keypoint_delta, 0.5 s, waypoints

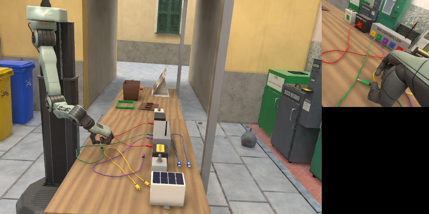R -289 659 1353, -4 97 24, 95 -3 30, 10, tips 22 36 129, 23 77 131, 8 52 90, -14 48 80. Base. Camera 697, 2 29 96, 100 -7 0

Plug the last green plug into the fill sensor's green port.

R496540516494501496502501500t500500500i500500500m499500500r500500500 B500500500
